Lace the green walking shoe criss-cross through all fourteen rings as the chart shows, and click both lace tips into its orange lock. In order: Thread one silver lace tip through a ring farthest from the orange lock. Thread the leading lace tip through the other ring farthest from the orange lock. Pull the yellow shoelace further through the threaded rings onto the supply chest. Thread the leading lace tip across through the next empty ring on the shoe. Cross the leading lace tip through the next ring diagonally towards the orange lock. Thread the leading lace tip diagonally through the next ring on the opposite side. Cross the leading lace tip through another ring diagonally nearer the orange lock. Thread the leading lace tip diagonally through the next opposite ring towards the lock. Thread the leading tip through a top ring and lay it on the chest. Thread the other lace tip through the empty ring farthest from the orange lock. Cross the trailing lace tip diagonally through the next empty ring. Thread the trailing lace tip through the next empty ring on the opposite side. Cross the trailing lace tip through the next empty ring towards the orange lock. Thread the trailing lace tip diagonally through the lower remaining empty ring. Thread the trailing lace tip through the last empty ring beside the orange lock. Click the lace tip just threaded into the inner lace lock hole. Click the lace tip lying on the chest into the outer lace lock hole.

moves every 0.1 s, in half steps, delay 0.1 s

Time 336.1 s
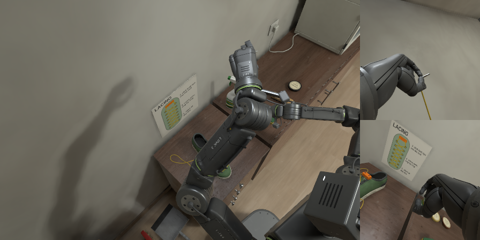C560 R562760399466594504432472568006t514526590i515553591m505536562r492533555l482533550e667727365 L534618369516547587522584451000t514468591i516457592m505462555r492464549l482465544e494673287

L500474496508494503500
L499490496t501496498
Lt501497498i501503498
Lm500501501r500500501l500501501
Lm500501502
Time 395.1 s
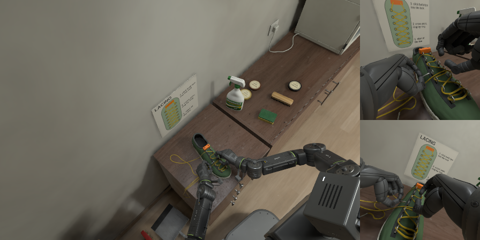C560 R517796358442580516450450571005t515527591i515551591m506537562r492534555l482533550e629774351 L506807354541574553557525422000t515468591i516456592m506463554r492465549l482466544e485768240

hold
R500504500495502498500 L504498500499500503500
R498508501489504494500 L505496502496500506500
R494512502483508489500 L511494506497500508500
R494514502480508486500 L516492509
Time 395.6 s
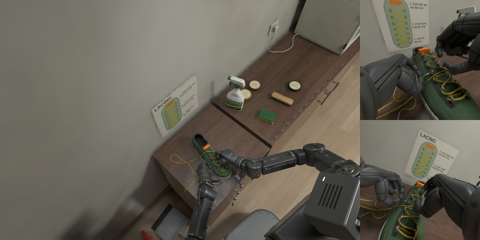C560 R517797359444582513450455574005t515527591i515551591m506537562r492534556l482533550e628774351 L507807355539576552556525421000t515468591i516456592m506463554r492465549l482466544e485768241

R495514504480508486500 L521490511
R496514501482506488500 L524490512
R498508501488504492500 L521492509
R500504500 L513494506
R502500499497502499500
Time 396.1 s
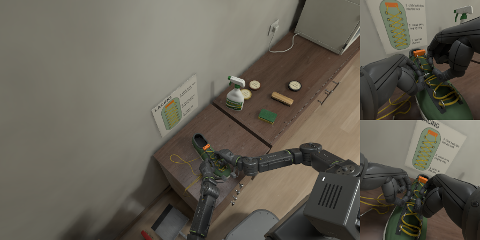C560 R516800359451587506451467580005t515527591i515551591m506537562r492534556l482533550e624774351 L511805357538576552556526421000t515468591i516456592m506463554r492465549l482466544e486770244

hold
hold
hold
hold
hold
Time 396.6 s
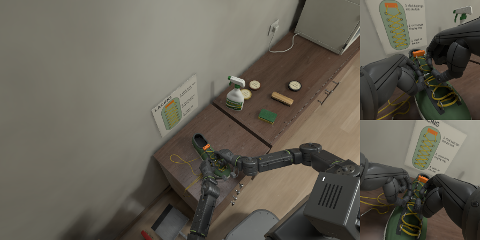C560 R516800359451587505451467581005t515527591i515551591m506537562r492534555l482533550e624774351 L511805357538576552556526421000t515468591i516456592m506463554r492465549l482466544e486770244

hold
hold
hold
hold
hold
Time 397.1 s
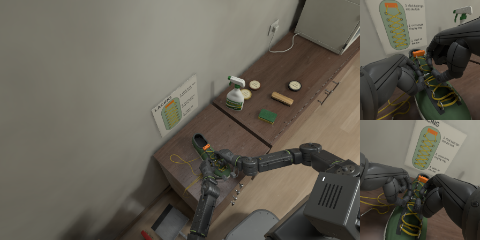C560 R516800359451587505451467581005t515527591i515551591m506537562r492534555l482533550e624774351 L511805357538576552556526421000t515468591i516456592m506463554r492465549l482466544e486770244

hold
hold
hold
hold
hold
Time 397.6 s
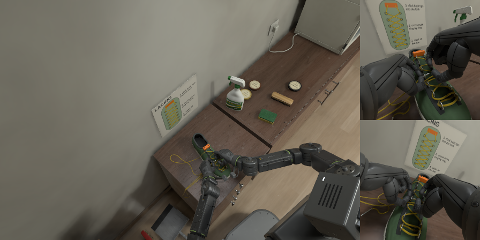C560 R516800359451587505451467581005t515527591i515551591m506537562r492534555l482533550e624774351 L511805357538576552556526421000t515468591i516456592m506463554r492465549l482466544e486770244

hold
hold
R496506500502500499500
R491514499
R487522499501500497500e482500498
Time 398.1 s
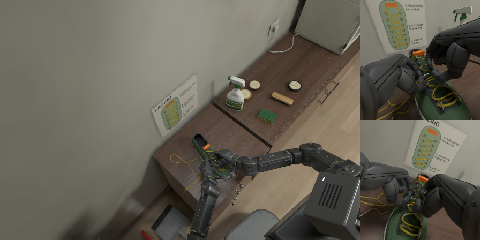C560 R516801359451587506451467581005t515527591i515551591m506537562r492534555l482533550e624774351 L511805357538576552556526421000t515468591i516456592m506463554r492465549l482466544e486770244

R487524499
hold
hold
R500502500
Rt500503500i500498501
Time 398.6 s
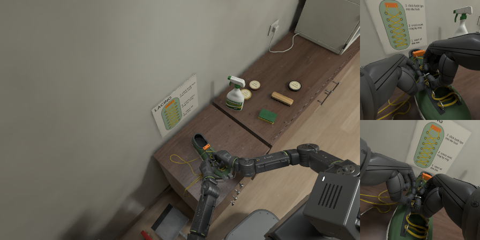C560 R514804359452588506451467581005t515527591i515551591m506537562r492534555l482533550e622774351 L511805357538576552556526421000t515468591i516456592m506463554r492465549l482466544e486770244

Rt500505500i501496501
Ri501495500
Rt500504500i501494500
Rt500503500i500495500
Rt500503500i500496500
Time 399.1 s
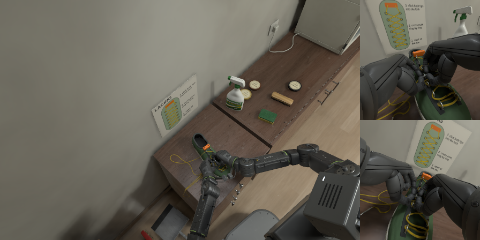C560 R514804359452588506451467581000t515532591i516546592m506537562r492534556l482533550e621774351 L511805357538576552556526421000t515468591i516456592m506463554r492465549l482466544e486770244

Rt500503500i500499500 Lt500496498i501504498
Rt500501498i500498498 Lt500499499i500501499
Rt501503497i501496497m500500498r500500498l501500498 Lt500501500i500499500
Rm500500497 Lt500502500
Ri501496498r500500497 Lt500503500i500498500
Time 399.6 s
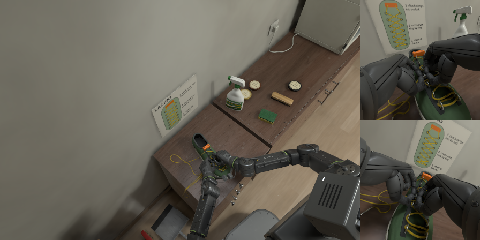C560 R514804359452588506451467581000t515532590i516544592m506537561r492534554l482533549e621774351 L511805357538576552556526421000t515468591i516455592m506463554r492465549l482466544e486770244

Rt500502499m500500497l500500498 Lt500503500i499497500
Ri500497499r500500498 Lt500505500i499493500m500500501r500500501l500500501
Rm500500498r500500498 Lt500503500m500501504r500501504l501501502
Rl500501499 Lm499500505r500500503l501502503
Lm499500505r500500503l501502503
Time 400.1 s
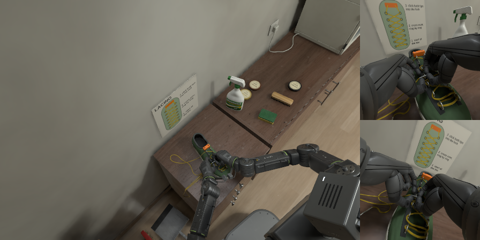C560 R514804359452588506451467581000t515532590i516544592m506537557r492534551l482533547e622774351 L511805357538576552556526421005t515473591i515448592m506463557r492466551l482467546e486770244

L501498497m500500504r500500503
R502498499503498497500 L497490493m500500502r500500502
R503496501505496491500 L492482486501498497500m500500502r500500502l500500501
R503494501508492482500 L490478485504498494500
R503492503510490477500 L490482485508500488500
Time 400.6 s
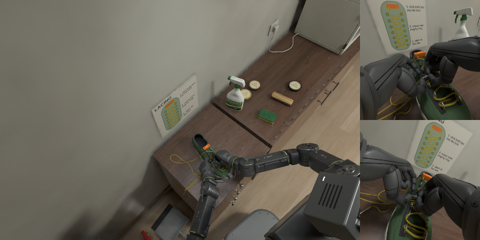C560 R514804360456589507448468579000t515532590i516544592m506537557r492534551l482534546e621773352 L510803356539575553557526422005t515473591i515448592m505463561r492465554l482468549e485769242

R503492503511488472500 L491486488510500487500m500500501r500501501l500500501
R503492503512486470500 L492488490511500485500
R501492504511486468500 L492488490511500485500l500499501
R501492504511488468500 L492488490511500485500
R501490504511488468500 L492488490510500487500
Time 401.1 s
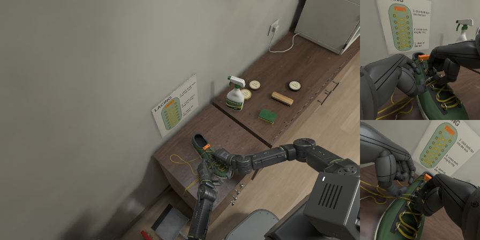C560 R515803361474596511435474572000t515532590i516543592m506537557r492534551l482534546e616769356 L508800354546567558559525424005t515473591i515448592m505463562r492466555l482467550e485768238

R501490504510488470500e466472522 L494492491508500488500
R502488506508490476500 L498494494507500491500
R504488509506494483500
L501498497
R502492506502498495500
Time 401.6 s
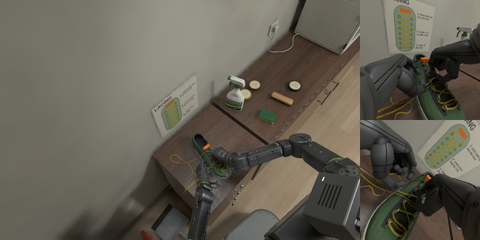C560 R515801362489598515427482566000t515532590i516544592m506537557r492534551l482534546e611764360 L507799353550562561561525425005t515473591i515448592m505463562r492466555l482467550e485769236

R503496501 L502498499
hold
L502498499
hold
hold
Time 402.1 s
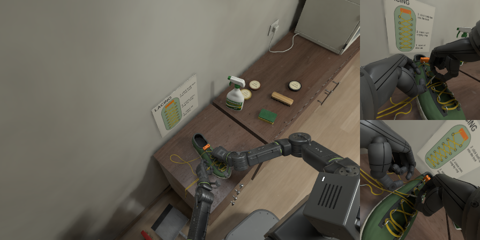C560 R515801362490598515427482566000t515532590i516544592m506537557r492534551l482534546e611764360 L507799353550562561561525425005t515473591i515448592m505463562r492466555l482467550e485769236

hold
hold
hold
hold
hold
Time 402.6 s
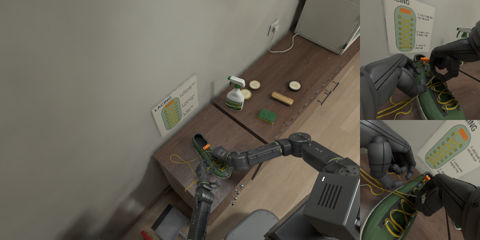C560 R515801362490598515427482566000t515532590i516544592m506537557r492534551l482534546e611764360 L507799353550562561561525425005t515473591i515448592m505463562r492466555l482467550e485769236

hold
hold
hold
hold
hold
hold
